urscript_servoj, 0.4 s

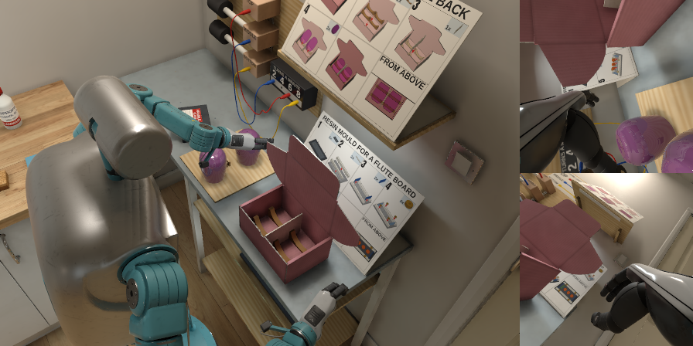R joints -19 48 3 121 11 -1 33, 465 -299 136, 72 27 -64, 61 22 77, 32, tips 15 23 124, 21 70 125, 4 70 125. L joints 52 57 -65 132 4 -86 19, 492 290 154, 41 65 -64, -85 53 0, 96, tips 15 36 107, 21 -129 107, 4 -130 109. Torso joints 307. Base. Camera 43 -693 1204, 31 59 -74, 90 -44 2
servoj([-0.3395, 0.8405, 0.0591, 2.1104, 0.1915, -0.0102, 0.5770]) # right
rq_move(170) # right
set_thumb([0.015, 0.023, 0.124]) # right
set_index([0.021, 0.070, 0.125]) # right
set_middle([0.004, 0.070, 0.125]) # right
servoj([0.9018, 0.9869, -1.1327, 2.3057, 0.0729, -1.5003, 0.3241]) # left
rq_move(0) # left
set_thumb([0.015, 0.036, 0.107]) # left
set_index([0.021, -0.129, 0.107]) # left
set_middle([0.004, -0.130, 0.109]) # left
set_torso([0.307])
set_base([0.000, 0.000, 0.0000])

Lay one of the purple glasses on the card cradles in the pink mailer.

servoj([-0.3391, 0.8403, 0.0587, 2.1109, 0.1913, -0.0111, 0.5768]) # right
rq_move(169) # right
set_index([0.021, 0.070, 0.126]) # right
servoj([0.8748, 0.9938, -1.1418, 2.2734, 0.0425, -1.4585, 0.3408]) # left
set_thumb([0.015, 0.029, 0.113]) # left
set_index([0.021, -0.122, 0.114]) # left
set_middle([0.004, -0.122, 0.115]) # left
set_base([0.000, 0.000, 0.0001])
